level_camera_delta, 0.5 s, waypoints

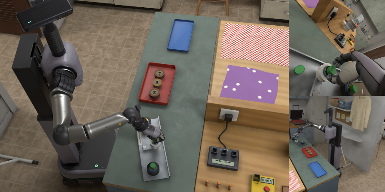R -44 1382 783, 0 100 0, 96 0 -28, 30, tips 12 18 104, 20 60 105, 5 60 105, -8 34 54. Base. Camera 2381, -5 80 60, 100 7 0

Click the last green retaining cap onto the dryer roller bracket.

R499465504500498500499t499500500i500500500m500500500r500500501 B500500500
